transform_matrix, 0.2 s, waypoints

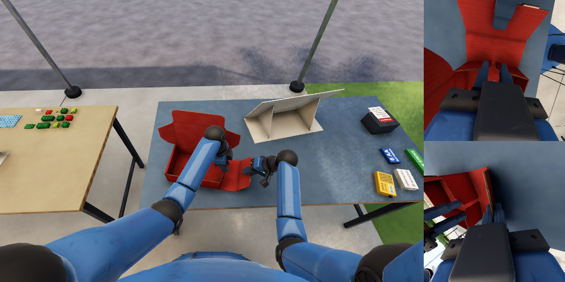R 503 -161 834, 17 55 -82, -14 -81 -57, 7. L 520 -64 863, -5 -23 -97, -98 21 0, 27. Base. Head 0 54. Camera 101 -1 1634, 59 0 -81, 0 -100 0
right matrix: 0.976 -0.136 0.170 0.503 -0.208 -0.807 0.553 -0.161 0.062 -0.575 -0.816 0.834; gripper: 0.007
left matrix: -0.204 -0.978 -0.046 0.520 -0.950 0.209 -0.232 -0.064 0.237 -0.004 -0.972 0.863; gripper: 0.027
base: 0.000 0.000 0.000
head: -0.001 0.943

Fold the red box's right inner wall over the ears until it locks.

right matrix: 0.977 -0.135 0.167 0.504 -0.206 -0.810 0.549 -0.161 0.061 -0.570 -0.819 0.833; gripper: 0.000
left matrix: -0.187 -0.980 -0.060 0.521 -0.931 0.197 -0.307 -0.050 0.313 -0.001 -0.950 0.855; gripper: 0.030
head: 0.001 0.943
